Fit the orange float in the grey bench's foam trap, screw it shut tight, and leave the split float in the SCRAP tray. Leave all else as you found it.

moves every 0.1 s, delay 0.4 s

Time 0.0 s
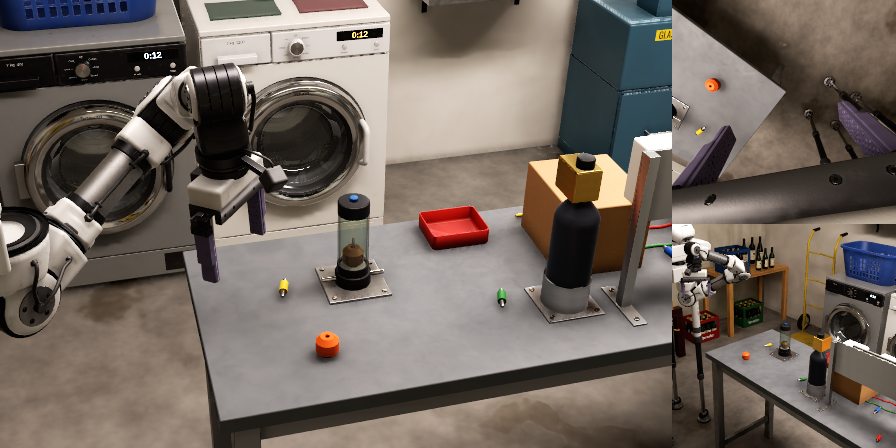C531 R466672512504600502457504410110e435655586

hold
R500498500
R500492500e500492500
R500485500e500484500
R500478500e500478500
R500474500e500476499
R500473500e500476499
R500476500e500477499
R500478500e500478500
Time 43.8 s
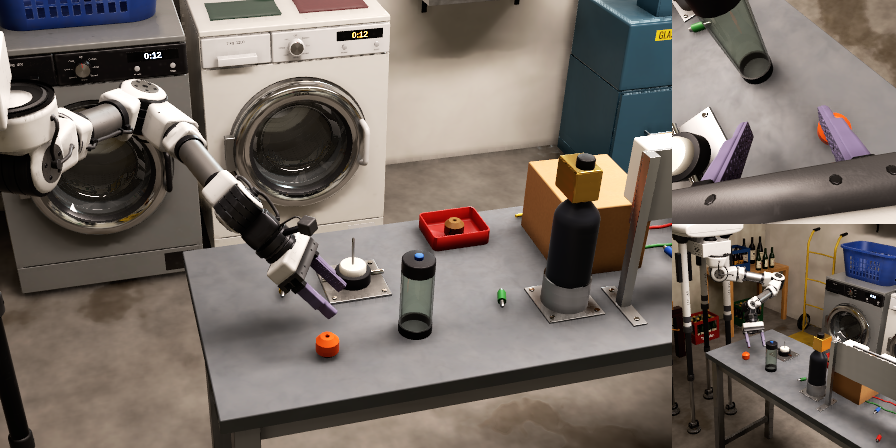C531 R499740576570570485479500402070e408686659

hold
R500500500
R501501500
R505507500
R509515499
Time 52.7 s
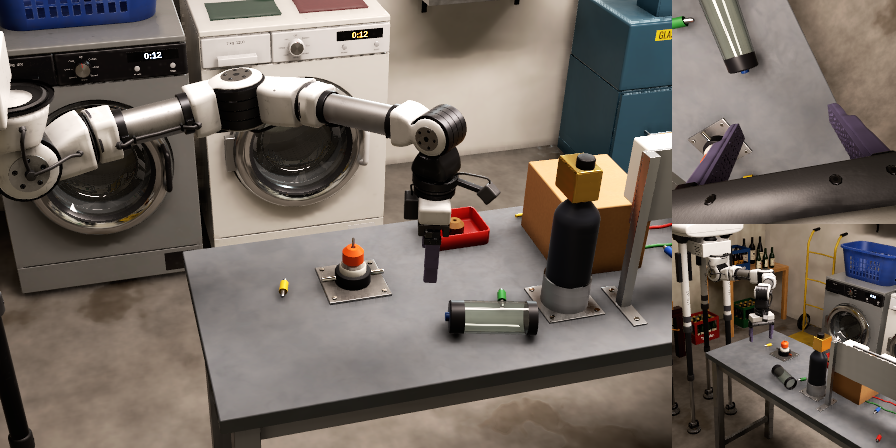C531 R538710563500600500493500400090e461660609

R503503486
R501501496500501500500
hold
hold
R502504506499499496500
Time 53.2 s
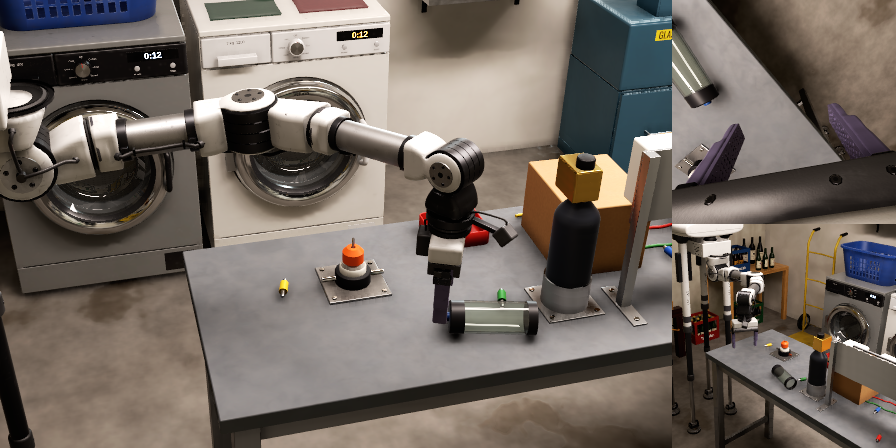C531 R541713541500600500480500402090e466661591

R503509513498499491500
R504514522498498487500
R505516525497497485500
R505518527497497484500e484515546
R505518528497497483500e482516544
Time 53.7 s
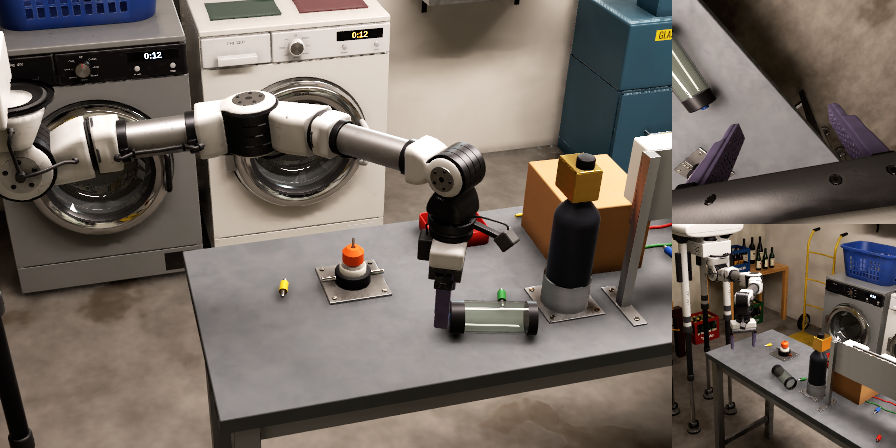C531 R542714541502600500480500402090e466662591

R506518528497497482500e480514542
R506518528498497483500
R505517528498497483500
R505517528498497483500
R505517528498497483500
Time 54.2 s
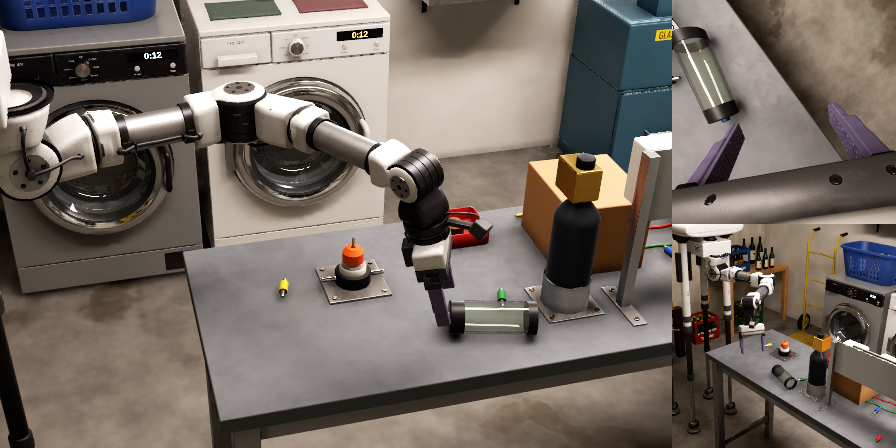C531 R544722554529596496484501401090e459667614

R505517528498497483500
R504516527498497483500
R504515526498497484500
R503511520498498488500
R502508514499499491500
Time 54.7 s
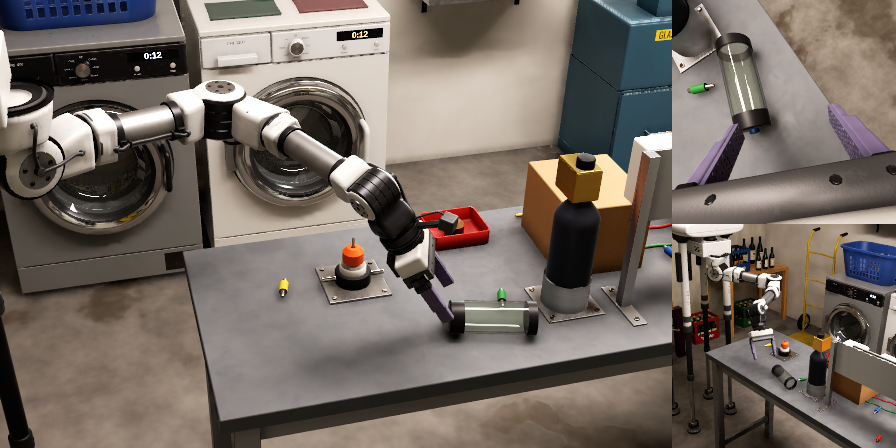C531 R547732569557582495490501401090e448675632

R501504507500499495500
hold
R500500500
hold
R501501500
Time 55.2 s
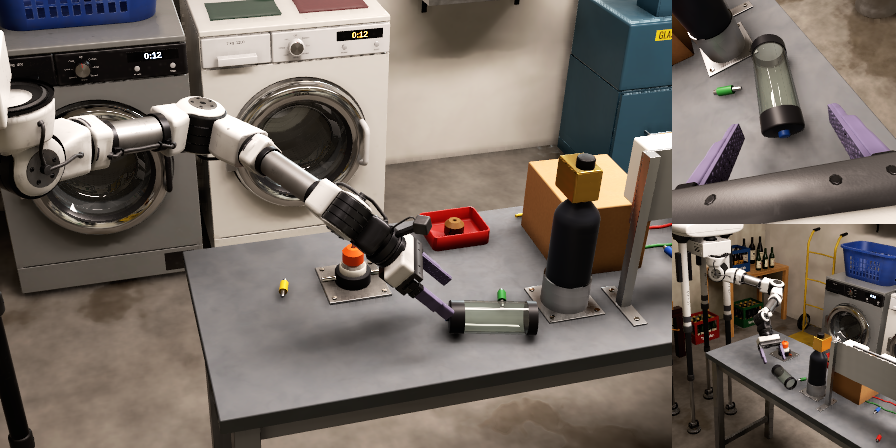C531 R548738580576565495494500400090e437687641

R505508501500499500500
R509517502
R511522502500499500500
R511523501500499500500
R510520499
R508516500e507505492
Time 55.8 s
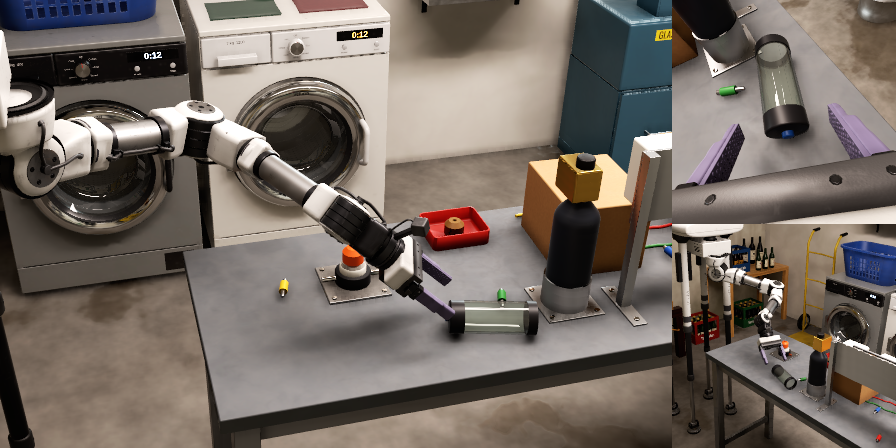C531 R549740581577564496495500400090e437689641

R505509500e504501496
hold
hold
R500500500500500500460
R500500500500500500460
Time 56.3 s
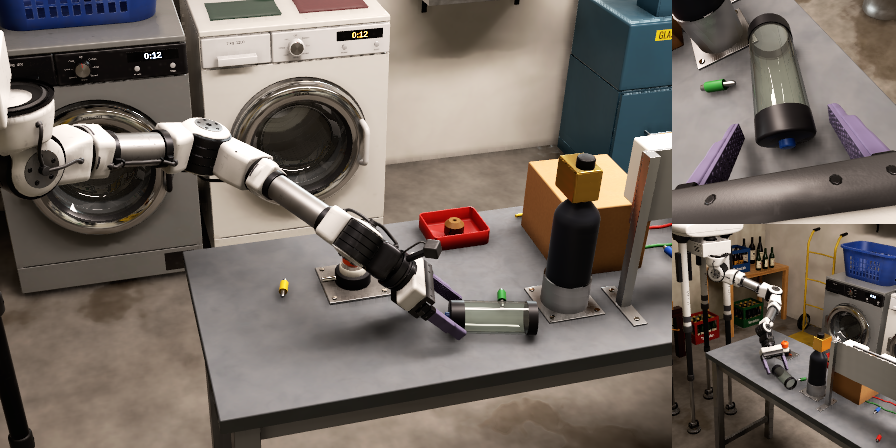C531 R555751581577564497496500400090e440695636

R500500500500500500460
hold
R500500500500500500460
R500500500500500500460
R500500500500500500460
R500500500500500500490
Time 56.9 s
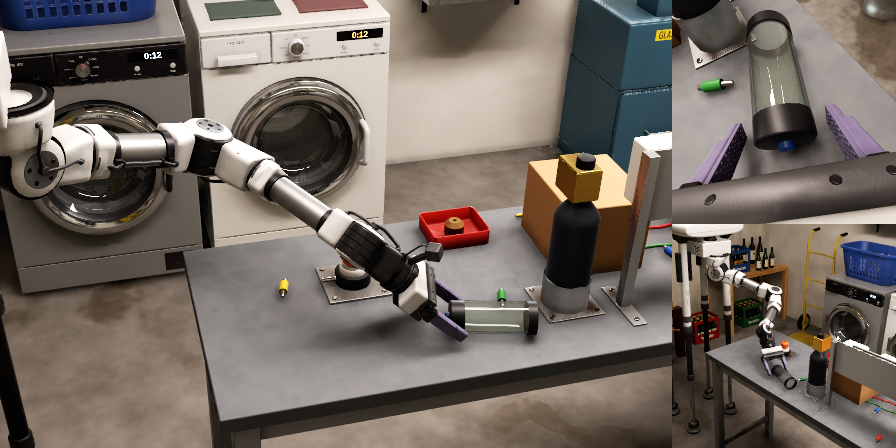C531 R555751581577564497496500400078e440695635

R500500500500500500490
R500500500500500500490
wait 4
R500487500
R500472500
R499460501498499502500
R497457500494498504500
R495464499487495509500e501475506
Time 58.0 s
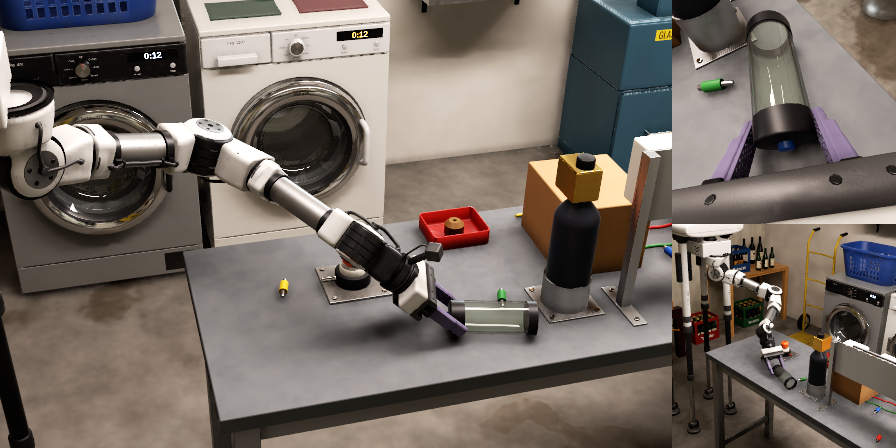C531 R555751581577564497496500400058e440695635

R492474499482492513500e500484504
R490482499479490516500e500491502
R489487500478489518500
R489490500479488519500
R489492499480488520500
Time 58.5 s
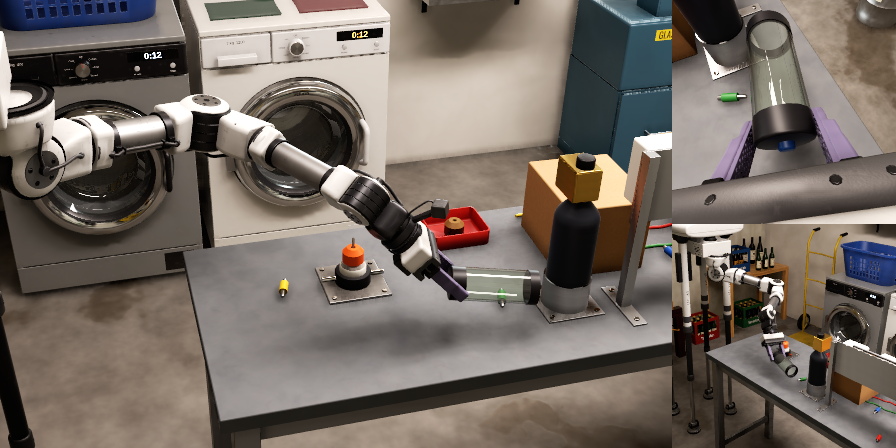C531 R554732581570571492503487401058e440684639

R489492498480488521500
R488493498481487522500
R488493499483486523500
R488494499484486524500
R488493499485486525500
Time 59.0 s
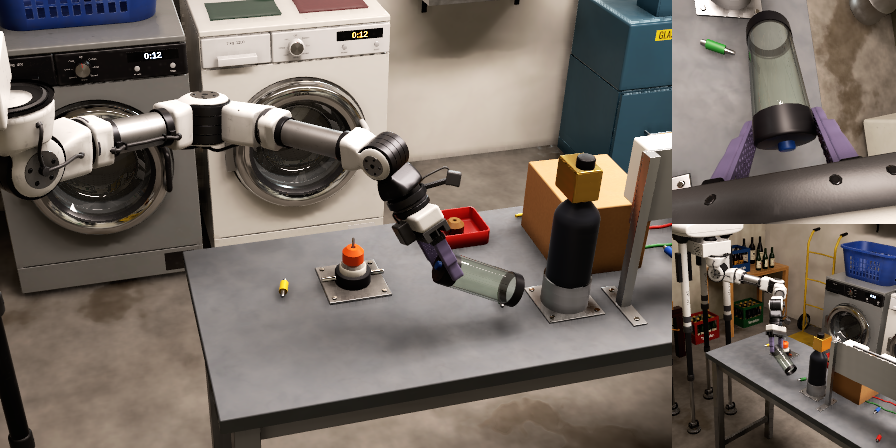C531 R548726581547585475533457416058e441682638

R488493499486486526500
R488492499488486526500
R488492499489486527500
R488492500490487527500
R489492500492488526500
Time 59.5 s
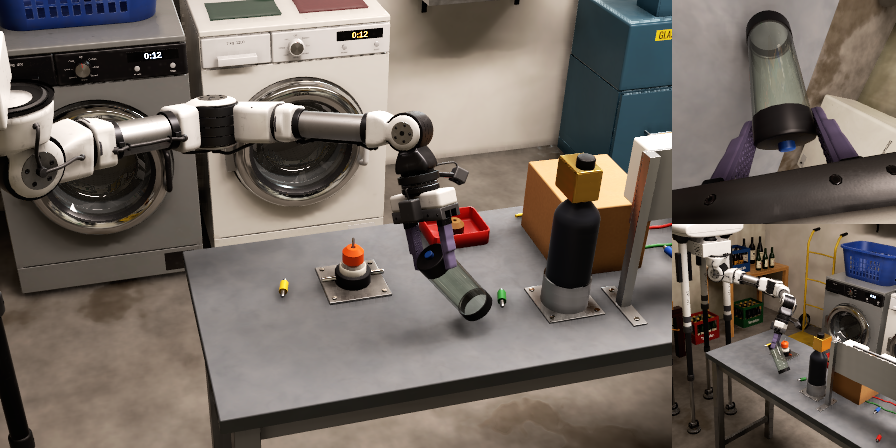C531 R541723580517588456571458443058e446681634

R491493500494491521500
R493495499496494515500
R496498500498497509500
hold
hold
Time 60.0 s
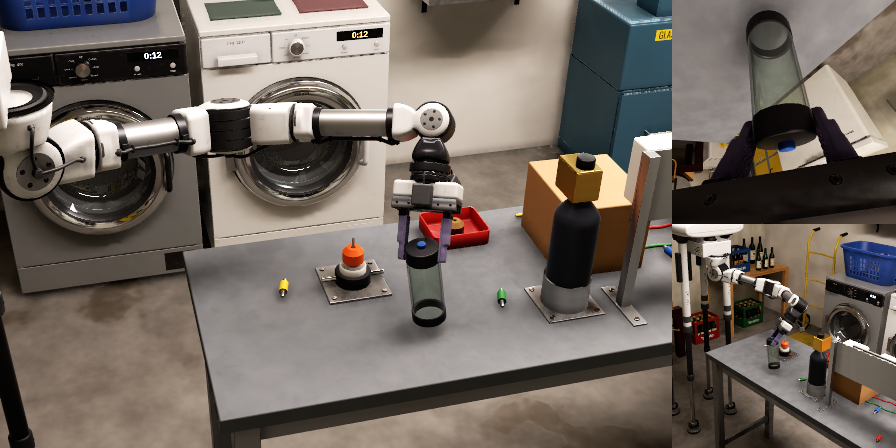C531 R535719580488580441595491469058e452679625

R500507500
R500514500
R500516500
R500513500
R500510500
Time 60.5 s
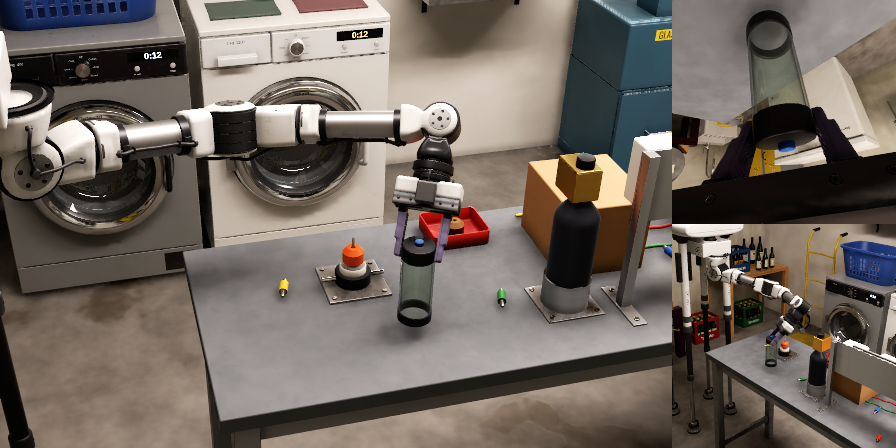C531 R534718580482576438596500473058e455679621

R500508500500500500524
hold
R500504500
hold
hold
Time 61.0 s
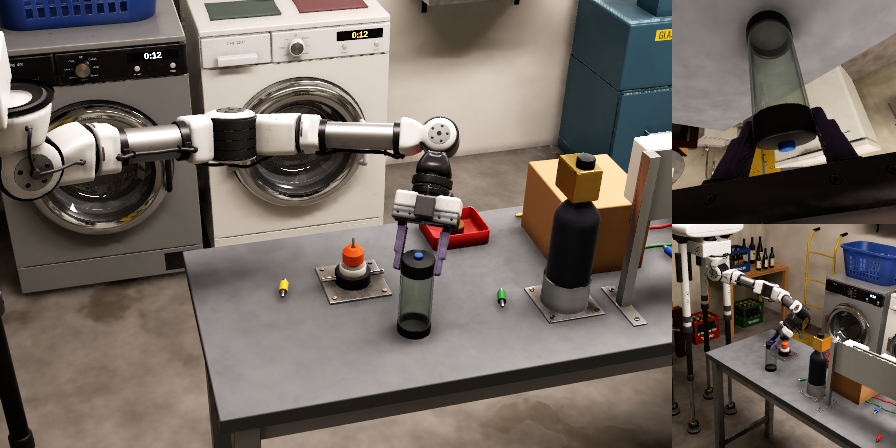C531 R534725580482576438596500473058e454682621

hold
hold
hold
R501487503
R502474507500500499500
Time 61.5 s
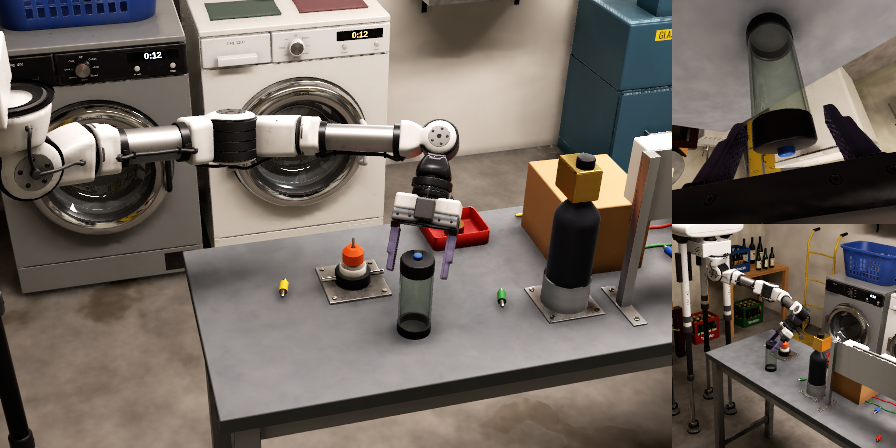C531 R534726580482576438596500473082e454682621

R503467509501503497500
R502470508503507494500
R501480504505510491500
R501490502506512489508
R501497501506514488500
R500499500506515488500
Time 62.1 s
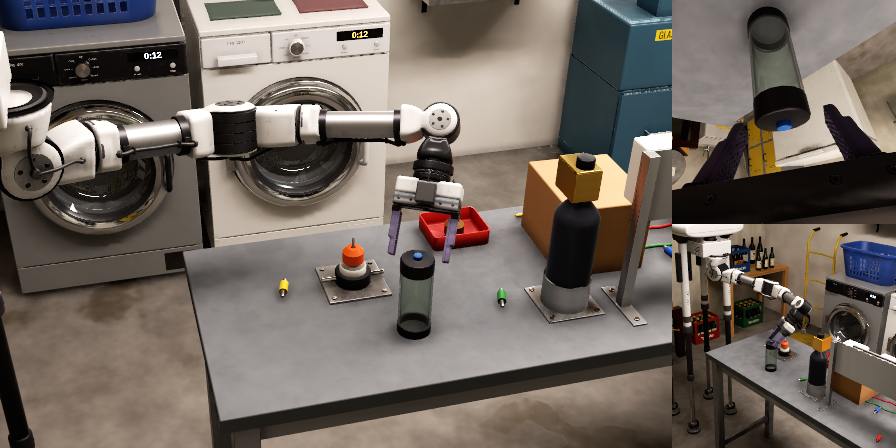C531 R535717582483577439596498471082e455678621

R499500500507515489500
R500500500507515490500
R500500499507515490500
R500501499507515491500
R500501500508515491500
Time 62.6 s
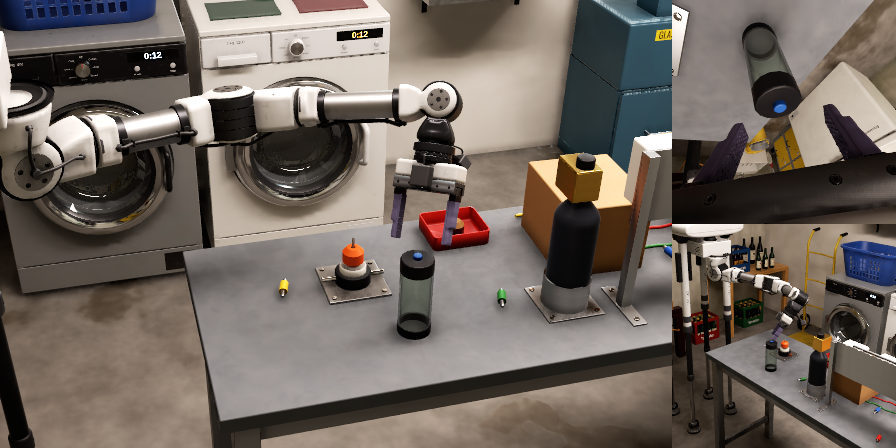C531 R535711583486586451585485450082e454672623

R500501499508516492500
R500501499507516492500
R500501498507516493500
R500502499508516493500
R499501499508517494500
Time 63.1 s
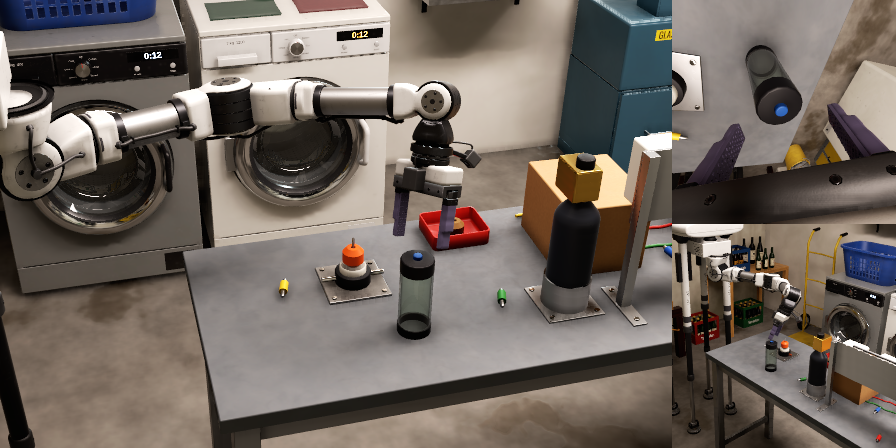C531 R535712583490594466564480426090e454669624

R499501499509517495500
R500501499509516495500
R500502499508516496500
R500501500508515496500
R500501499507513497500
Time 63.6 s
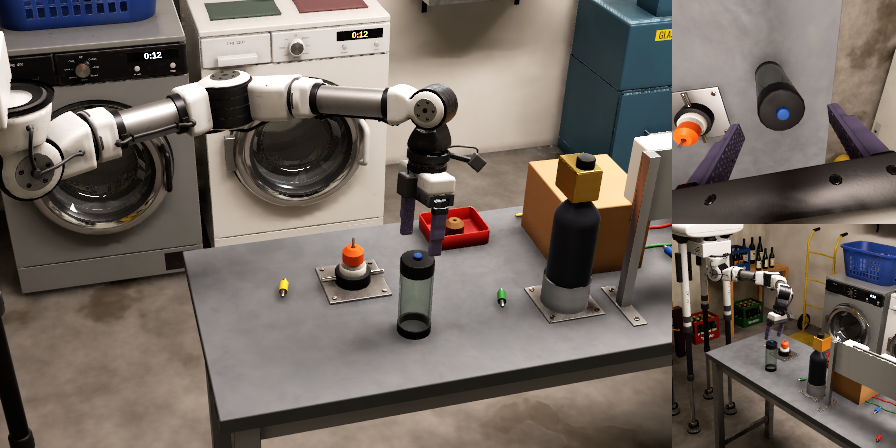C531 R535712583495598482537485408090e454666624

R500501499505509498500
R500501500502505499500
hold
hold
hold
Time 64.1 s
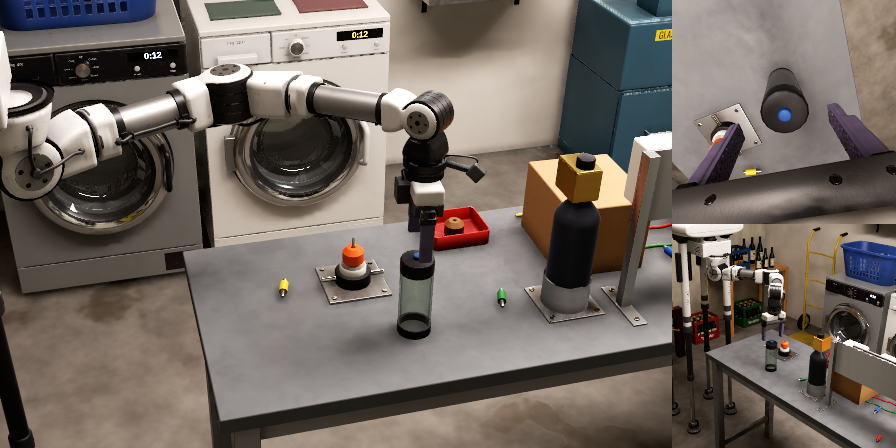C531 R535713582500600498509498400090e454663622

R499510499
R499520499
R499527500e500518502
R499527500e501518501
R499524499
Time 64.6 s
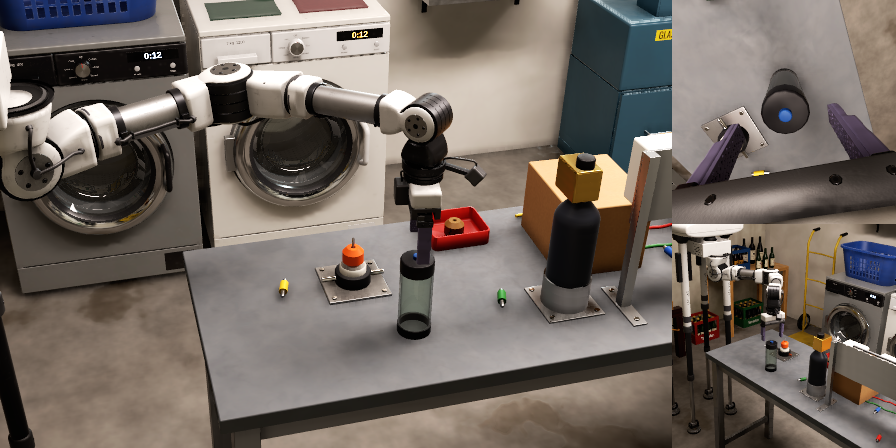C531 R535713582500600500504500400090e454663622

R500519500
R500511500
hold
hold
R500500500500500500460
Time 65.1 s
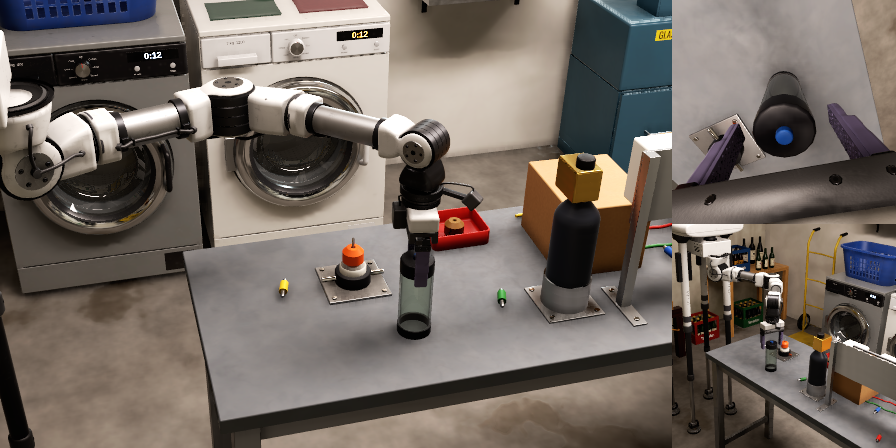C531 R534725582500600500504500400090e454670623

R500500500500500500460
R500500500500500500460
hold
R500500500500500500460
R500500500500500500460
R500500500500500500490
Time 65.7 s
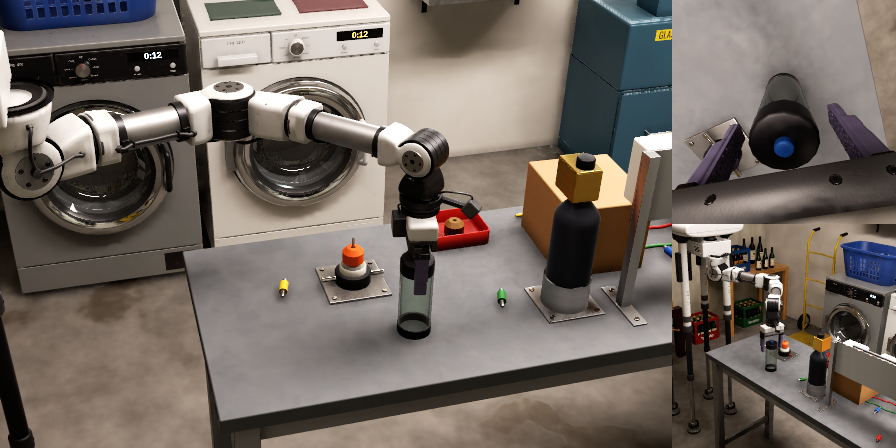C531 R534728582500600500504500400089e454671623

R500500500500500500490
R500500500500500500490
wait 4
R500488501500498500500
R498475504500494500500
R492465511500482500500
R485463519500468500500
R480466527500457501500
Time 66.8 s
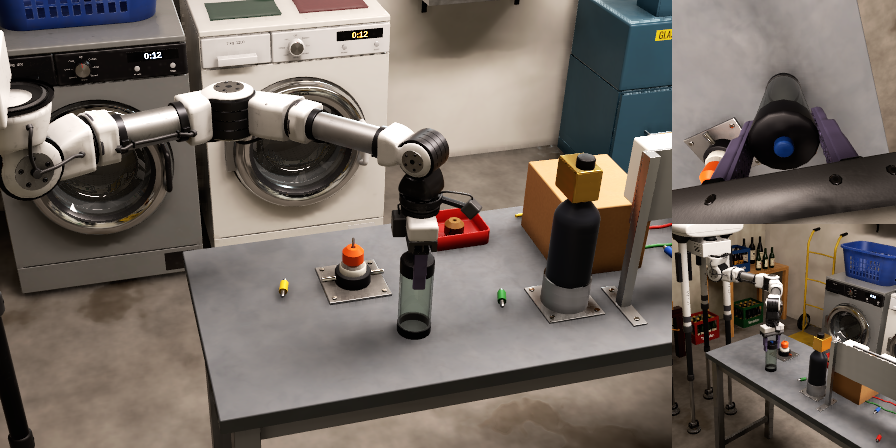C531 R534728582500600500504500400058e454671623

R478470529500451501500
R477474530500449501500
R477475530500449500500
R477478531500449500500
R477480531500449501500
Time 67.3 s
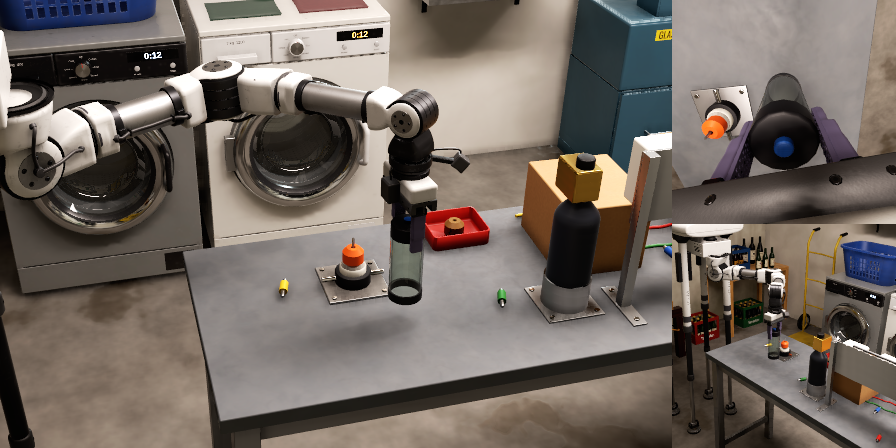C531 R529712589500600500545500411058e449663630

R477484530500449501500
R478488528500449500500
R481498525500452500500e477498516
R485508521500457501500
R491517512500469501500
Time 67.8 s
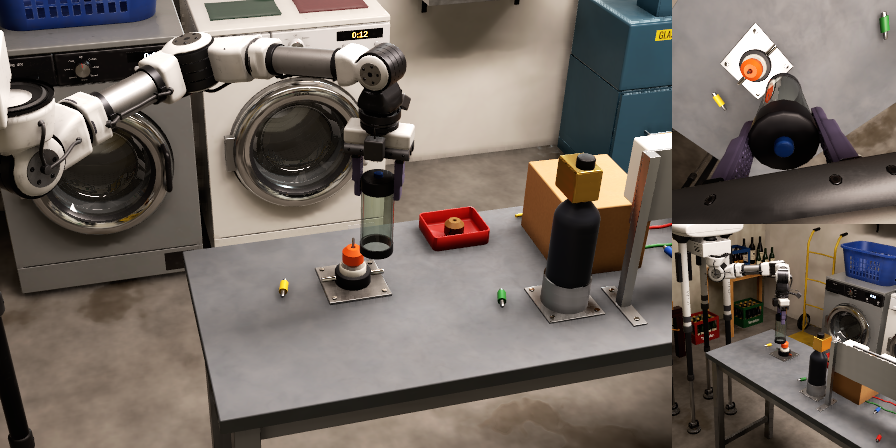C531 R516700605500600500599500483058e436656643

R496520505500481500500
R499514500500491500500
hold
hold
hold
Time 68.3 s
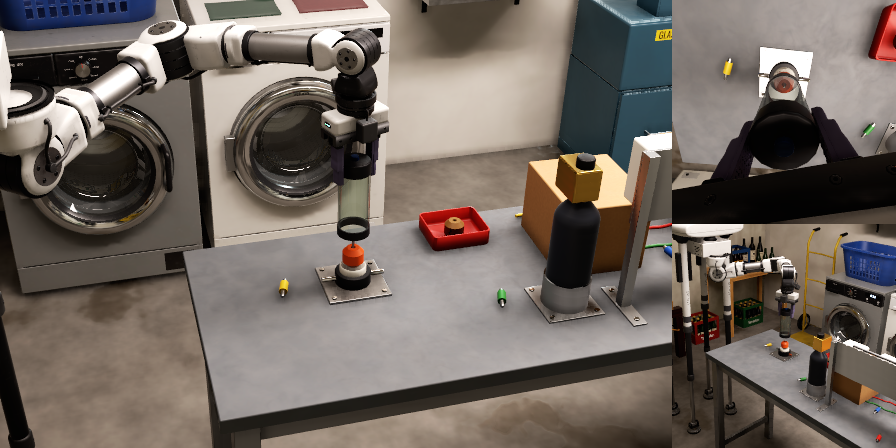C531 R508701617500600500581500558058e425654650

R501510500
R502522500
R501528500
R501527500
R500522500
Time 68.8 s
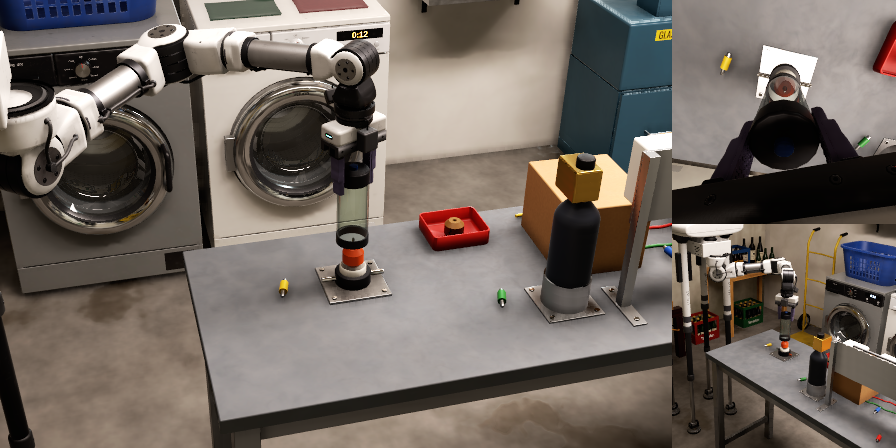C531 R507705617500600500576500565058e425656651

R499516499500504500500
R499508500500522500500
R500503500500542500500
R500503500500553500500
R500503500500556500500e501507500
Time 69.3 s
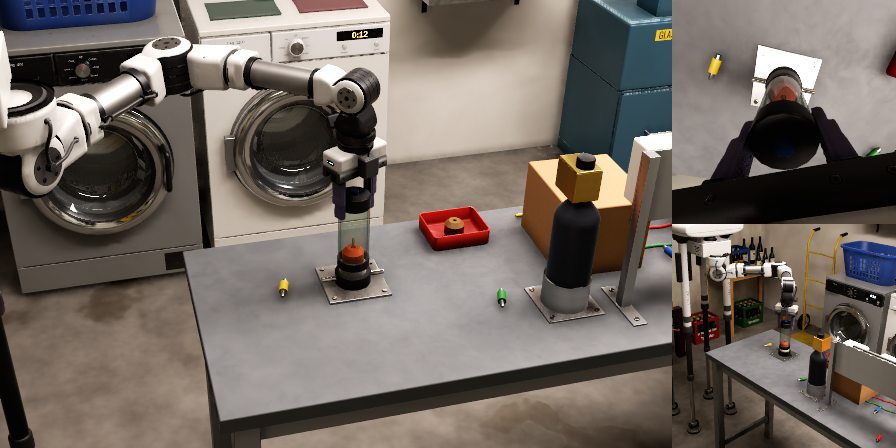C531 R508718617500600500577500564058e425662652

R500503500500556500500
R500503500500556500500
R500503500500556500500
R501503500500556500500
R501503500500556500500
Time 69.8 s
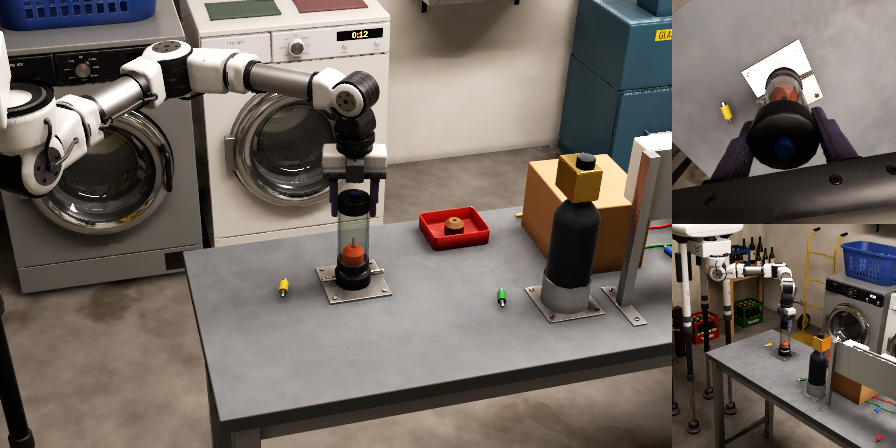C531 R508719617500600500599500490058e425664652

R501503500500556500500
R501503499500556500500
R501503499500556500500
R501503499500556500500e500505500
R501503499500556500500
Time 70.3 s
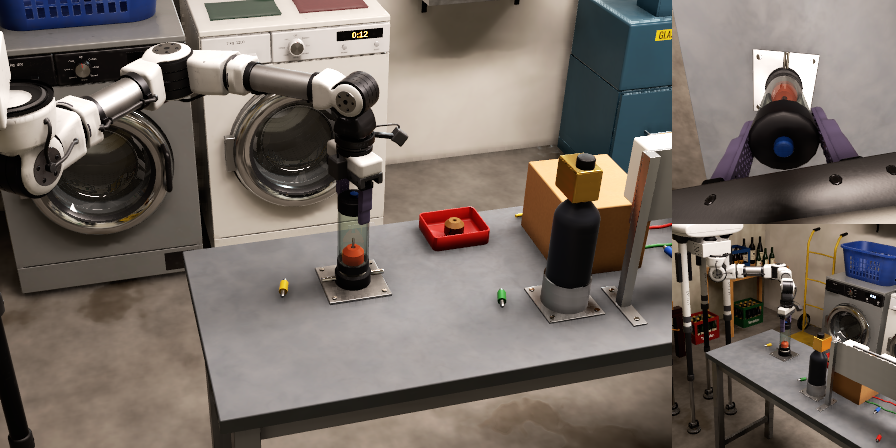C531 R508719617500600500545500411058e425665652

R501503499500556500500
R501503499500556500500
R501503499500556500500
R501503499500556500500
R501503499500556500500
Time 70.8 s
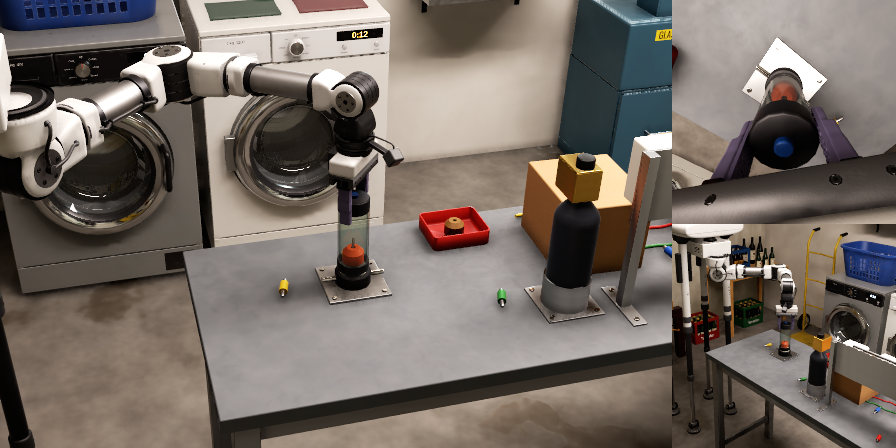C531 R508719617500600500449500414058e425666652

R500503499500556500500
R500503499500556500500
R500503499500556500500
R500503499500556500500
R500503499500556500500e501507500
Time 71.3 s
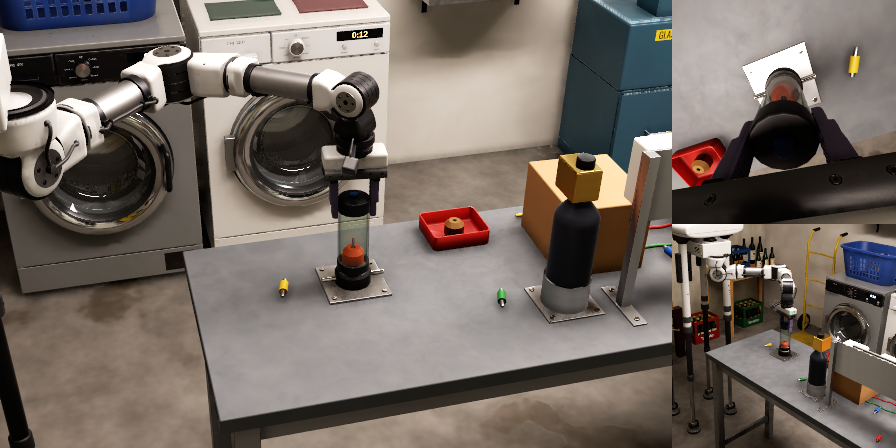C531 R508719618500600500400500497058e425666652

R500503499500556500500
R500503499500556500500
R500503499500556500500
R500503499500552500500
R500503499500534500500
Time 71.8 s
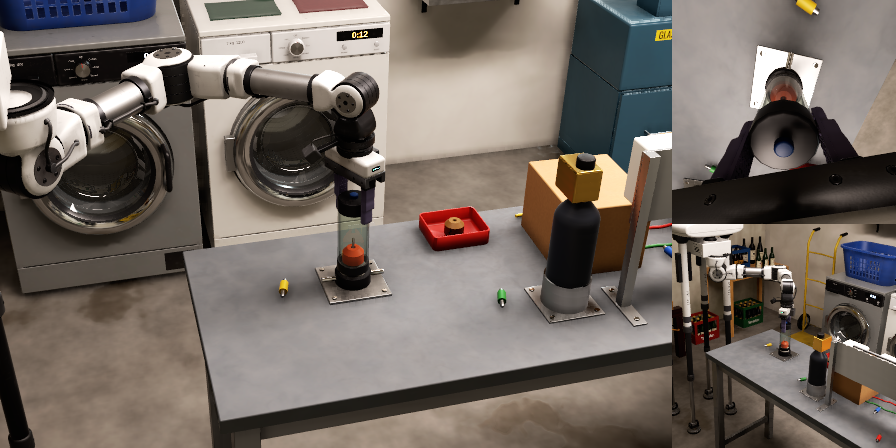C531 R508719617500600500444500583058e425667652

hold
R500503499500503500500
hold
R500503499500501500510
hold
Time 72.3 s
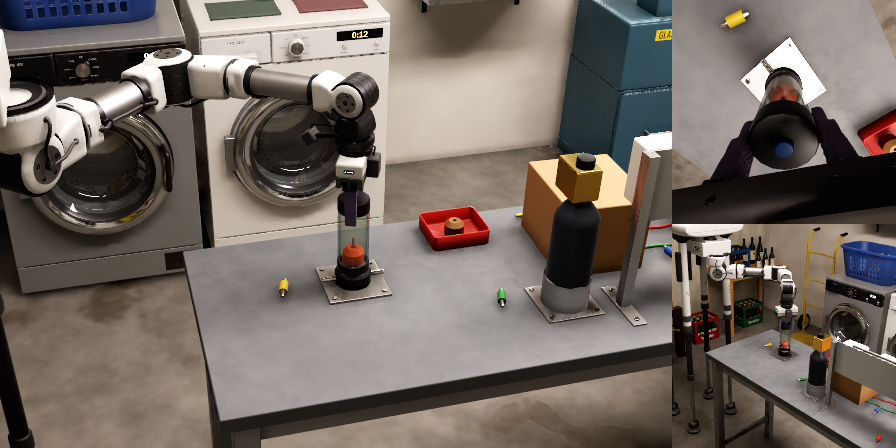C531 R508719617500600500520500598058e425667652

hold
hold
hold
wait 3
R500500501500496500500
R500500501500477500500
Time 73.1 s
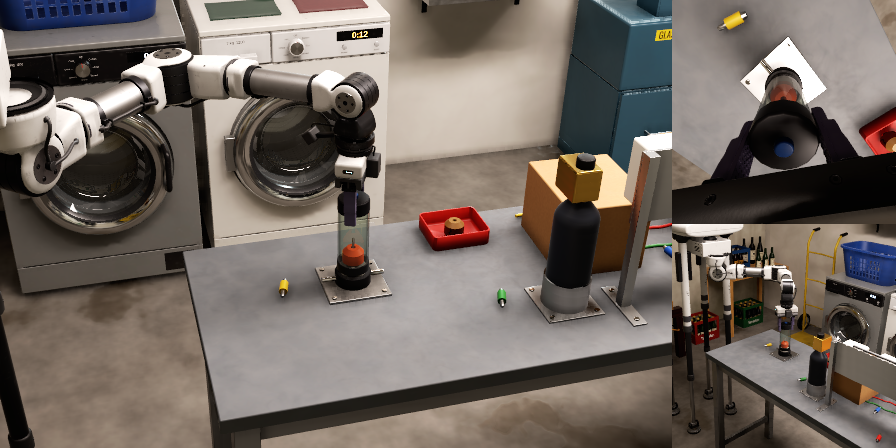C531 R508719617501600500521500598060e425667652

R500500500500456501500
R500500500500446501500
R500500500500444500500e500501500
R500500500500443500500
R500500500500443500500
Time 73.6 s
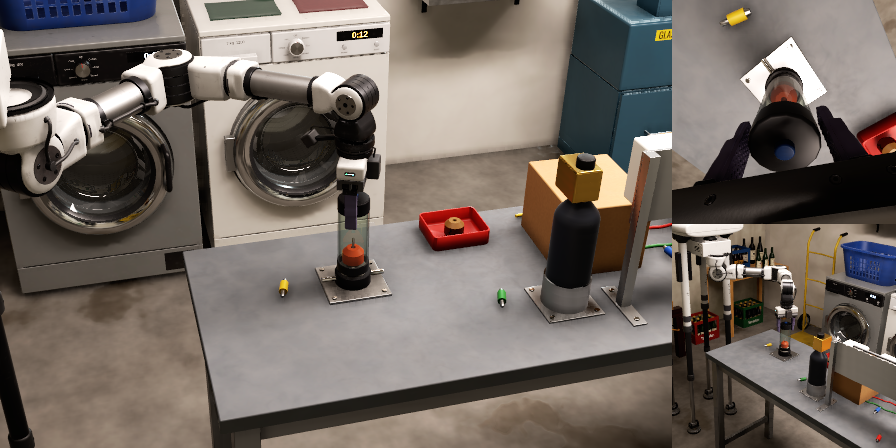C531 R508720617500600500508500600068e425668652

R500499500500443500500
R499500500500444500500
R500500500500444500500e498502501
R500500500500443500500
R500500500500443500500
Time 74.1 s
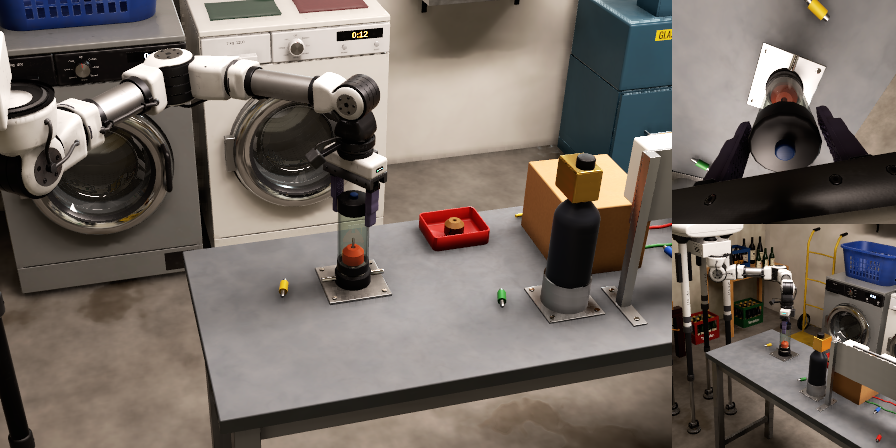C531 R508720617500600500420500560068e425667652

R500500500500444500500
R500501500500444500500
R500501500500443500500
R500500500500443500500e500501500
R500500500500444500500
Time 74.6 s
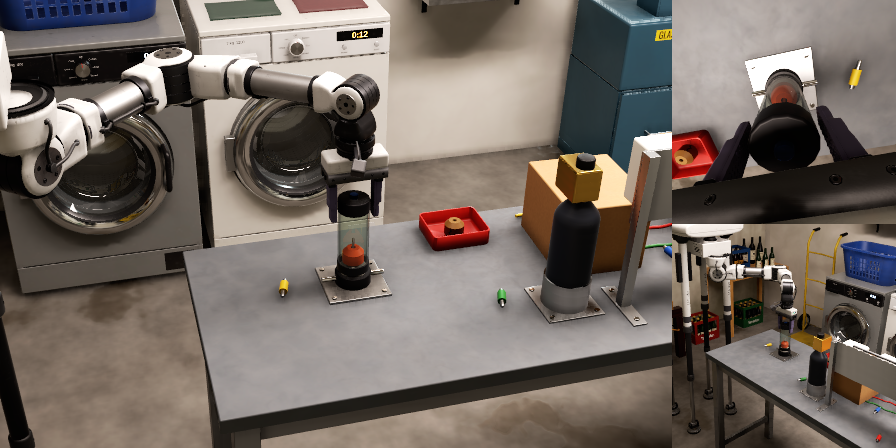C531 R508720617500600500408500462068e425667652

R500500500500444500500
R500500500500443500500
R500500500500443500500
R500500500500444500500
R500500500500444500500e500500500
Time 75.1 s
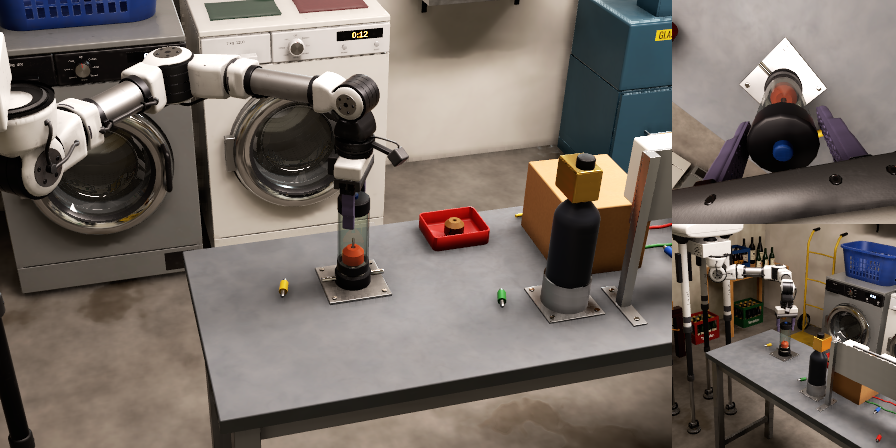C531 R508720617500600500485500401068e425667652

R500500500500447500500
R500500500500466500500
R500499500500487500500
hold
R500500500500500500460
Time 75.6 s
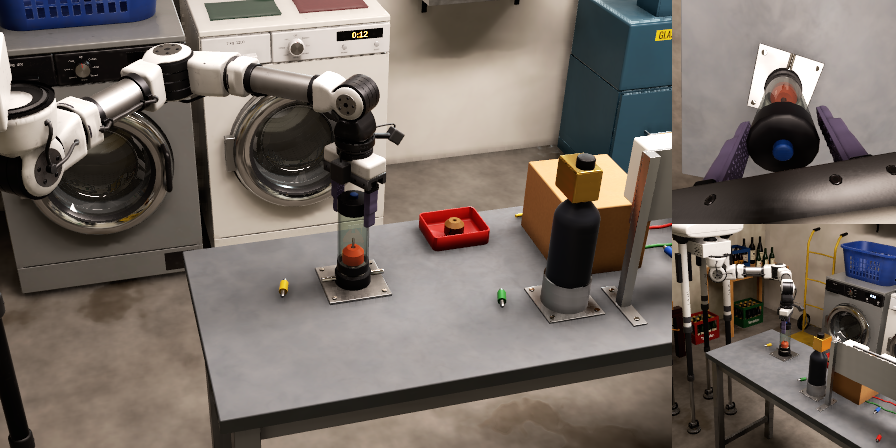C531 R508720617500600500577500436068e425665652

R500500500500500500460
R500500500500500500460
hold
R500500500500501500460
R501500500500501500490
R501500500500504500490
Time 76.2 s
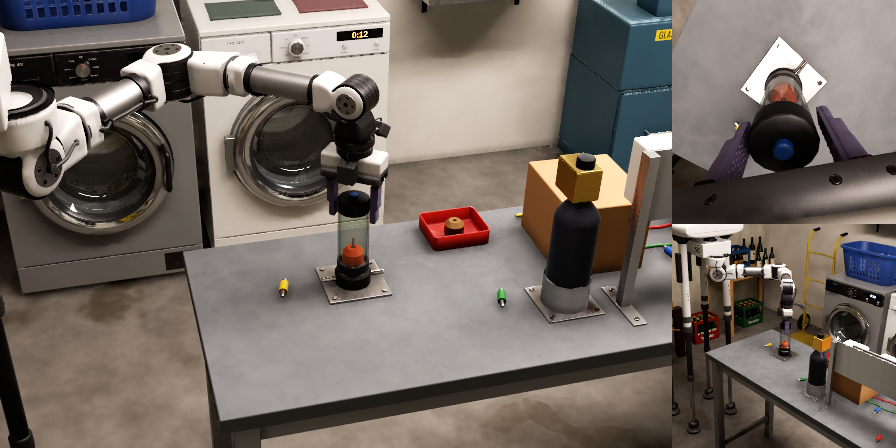C531 R508720617500600500592500462068e425665652

R501500500500522500490
R501500500500543500500
R501500500500555500500
R501500500500557500500
R501500500500557500500
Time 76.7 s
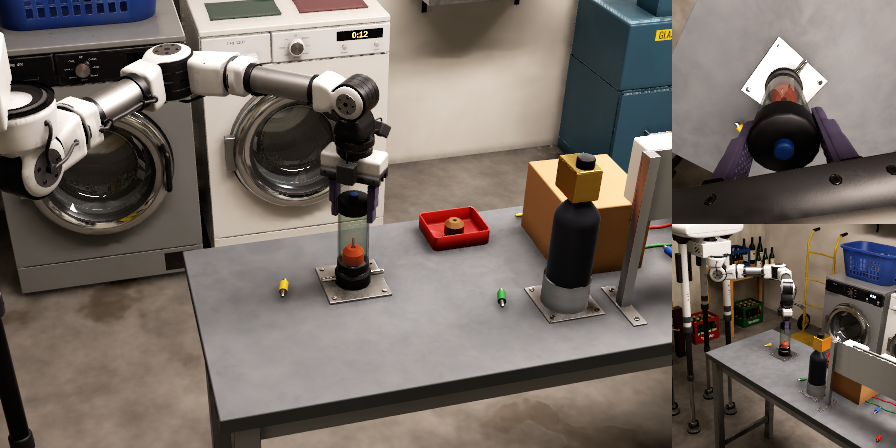C531 R508720617500600500591500460058e425665652

R501500500500557500500
R501500499500558499500e501506500
R501500499500558499500
R501500499500557500500
R501500499500557500500
